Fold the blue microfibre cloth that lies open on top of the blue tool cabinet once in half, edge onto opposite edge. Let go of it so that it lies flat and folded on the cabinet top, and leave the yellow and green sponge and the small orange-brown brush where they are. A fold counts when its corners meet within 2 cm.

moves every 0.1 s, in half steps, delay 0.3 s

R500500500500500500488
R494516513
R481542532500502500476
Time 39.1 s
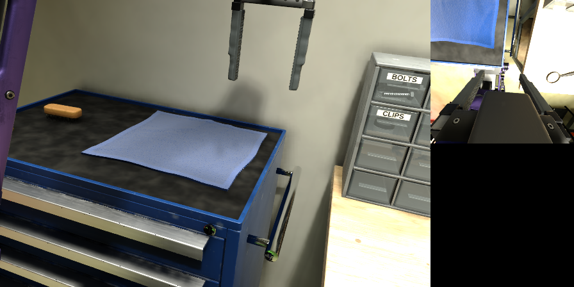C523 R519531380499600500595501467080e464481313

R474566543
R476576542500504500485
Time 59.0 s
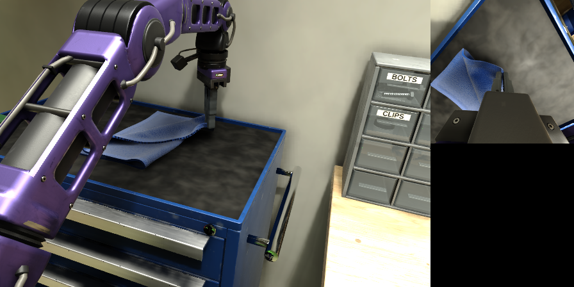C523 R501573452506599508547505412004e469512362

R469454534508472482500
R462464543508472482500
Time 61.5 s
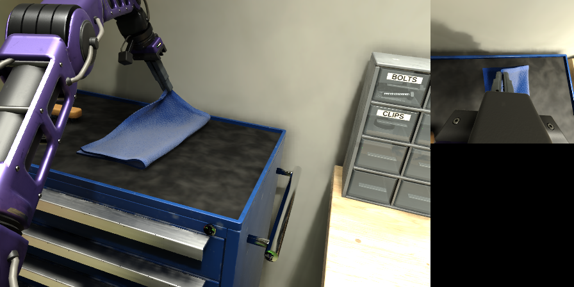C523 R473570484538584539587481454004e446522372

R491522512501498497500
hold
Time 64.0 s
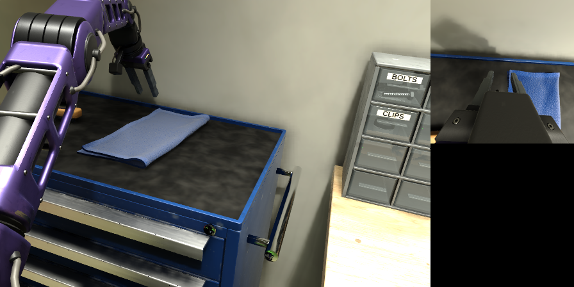C523 R457568488518587546593500464046e448519370

R474464404474502511512
R473468402474502511500
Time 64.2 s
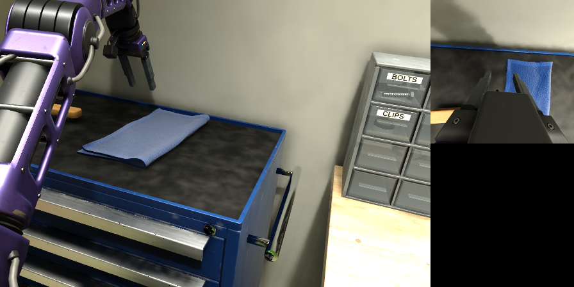C523 R455562479515592537593499464057e448515367

R472472400474500511507
R472474400474500511500
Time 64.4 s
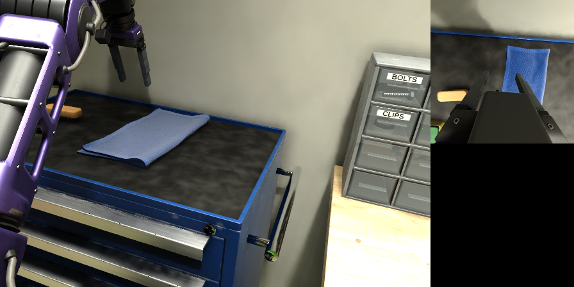C523 R452557468511595528593500464069e449509362

R473476405475500510500
R475480413477500509500
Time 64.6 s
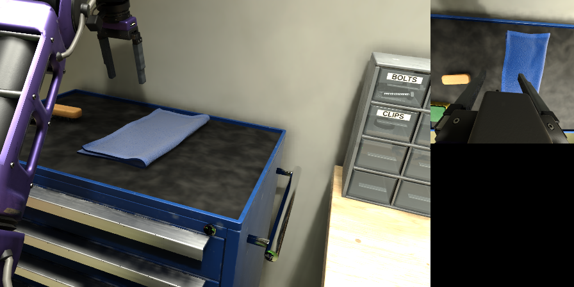C523 R449554458507598519593500464080e449504357

R484486436482500506500
hold
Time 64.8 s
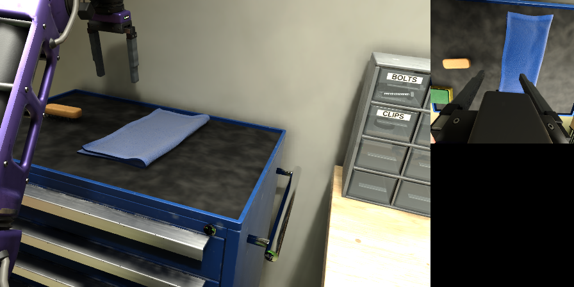C523 R446551447504599509593500464080e449499352

R500502496
R500502500
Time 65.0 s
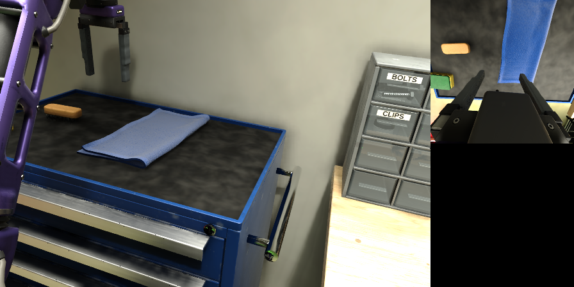C523 R443548438501600502593500464080e449496349

hold
hold
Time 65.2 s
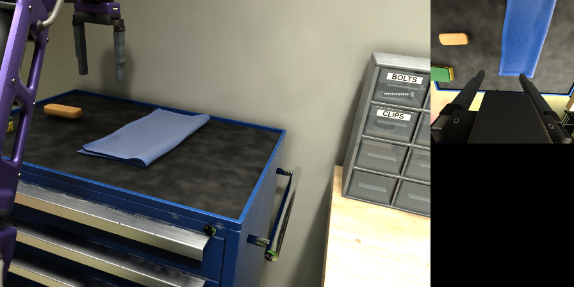C523 R443548436501600500593499464080e449496349

hold
hold
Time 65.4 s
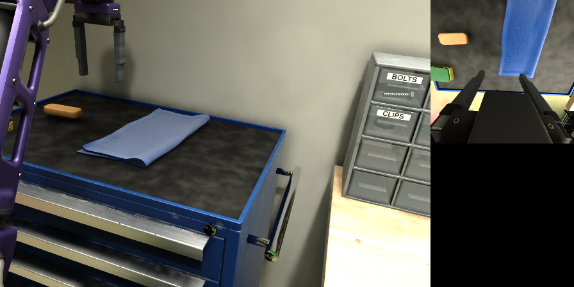C523 R443548436501600500593499464080e449496349

hold
hold
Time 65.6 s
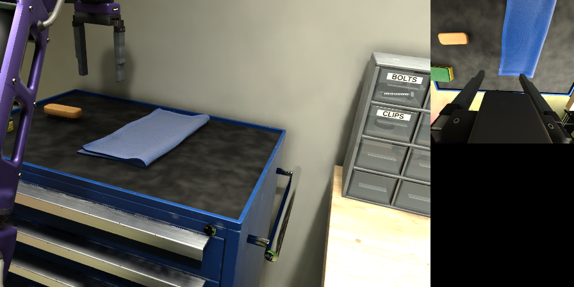C523 R443548436501600500593499464080e449496349

hold
hold
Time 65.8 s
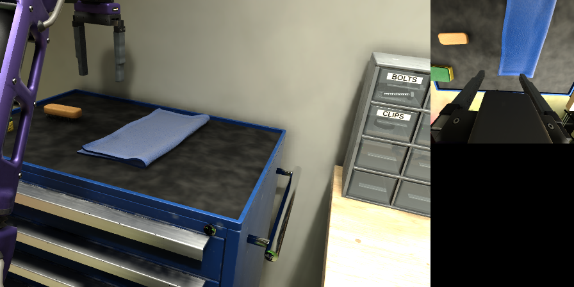C523 R443548436501600500593499464080e449496349

hold
hold
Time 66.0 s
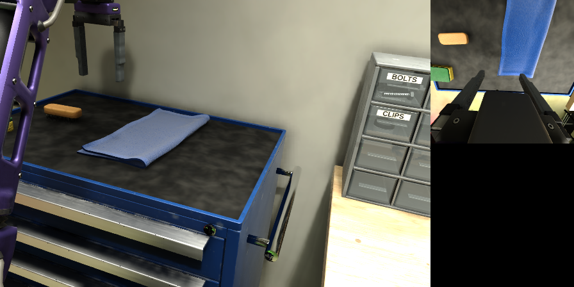C523 R443548436501600500593499464080e449496349

hold
hold
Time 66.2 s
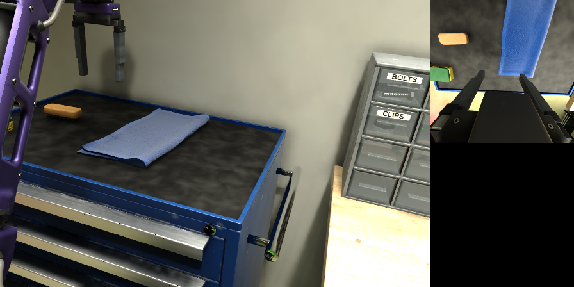C523 R443548436501600500593499464080e449496349

done
